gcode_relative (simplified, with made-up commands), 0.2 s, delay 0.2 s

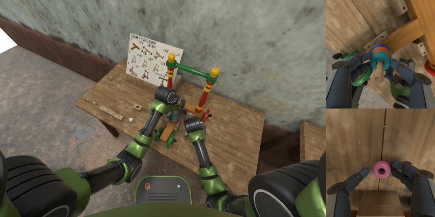R 448 -168 18, -2 1 -100, -95 32 3, 47, tips 0 -33 145, 12 31 147, -12 31 146. L 496 -70 145, -1 3 -100, 36 -93 -3, 35, tips 0 27 145, 12 -25 147, -12 -25 146. Base. Head 0 57. Camera 102 -1 841, 54 0 -84, 0 -100 0

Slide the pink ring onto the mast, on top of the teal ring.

T1 G91 G1 X-0.3 Y0.9 Z-0.1 A0.0 B0.0 C0.0 S44.8
T1 M100 (thumb) 0.0 2.5 -0.5
T1 M100 (index) 0.0 -2.5 0.0
T1 M100 (middle) 0.0 -2.7 0.0
T2 G91 G1 X0.0 Y0.0 Z0.0 A0.0 B0.0 C0.0 S20.5
T2 M100 (thumb) 0.0 3.2 1.1
T2 M100 (index) 0.0 -1.8 0.8
T2 M100 (middle) 0.0 -1.9 0.7
